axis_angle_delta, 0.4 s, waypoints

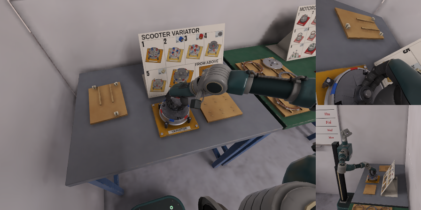R 454 -186 83, 1 3 -100, 73 68 2, 23, tips 14 28 124, 24 67 125, 6 67 125, -10 43 56, -22 42 51. Base. Camera 125 -24 563, 59 -15 -80, -25 -97 0

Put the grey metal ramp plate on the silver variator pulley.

position: -0.1 0.0 -0.1; gripper: 2.9; thumb: 0.0 -0.3 0.0; index: 0.0 0.3 0.0; middle: 0.0 0.3 0.0; ring: 0.0 0.0 0.0; little: 0.1 -0.1 0.0
base: 0.0 0.0 0.0
